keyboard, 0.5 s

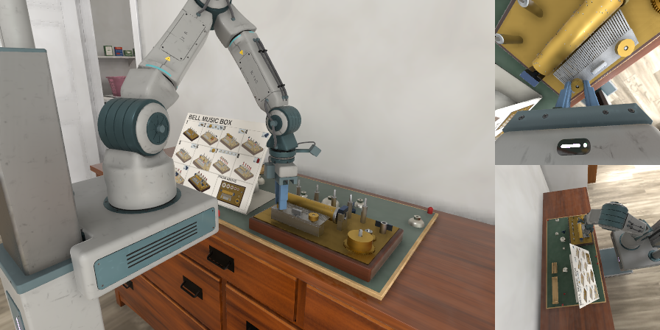R 91 357 769, 0 100 0, 19 0 -98, 23. Base. Camera 462, 0 31 95, 100 0 0

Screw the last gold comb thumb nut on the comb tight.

> d1 w1 e29 x22
